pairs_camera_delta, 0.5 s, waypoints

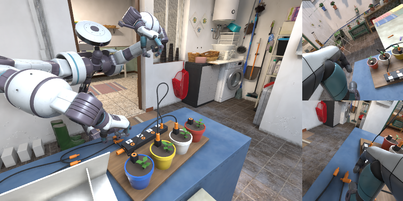R -154 170 652, -16 80 57, 82 -21 53, 16, tips 24 32 133, 26 84 136, 9 54 93. L 11 -232 792, 15 95 29, -82 -5 58, 16, tips 24 -32 133, 26 -84 136, 9 -54 93. Base. Camera 455, 0 -92 -39

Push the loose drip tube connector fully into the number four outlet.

R: position x=-5 y=+25 z=+18 rotation rx=+0.2 ry=-0.1 rz=-0.1 grip=-3 thumb thumb_x=+0 thumb_y=+3 thumb_z=-1 index index_x=+1 index_y=-3 index_z=-1 middle middle_x=+0 middle_y=+0 middle_z=-1 | L: position x=+0 y=+0 z=+0 rotation rx=-0.1 ry=+0.1 rz=+0.0 grip=+1 thumb thumb_x=+0 thumb_y=+0 thumb_z=+0 index index_x=-1 index_y=+0 index_z=-1 middle middle_x=+0 middle_y=+0 middle_z=+0 | base forward=+0 left=+0 turn_left=-0.1
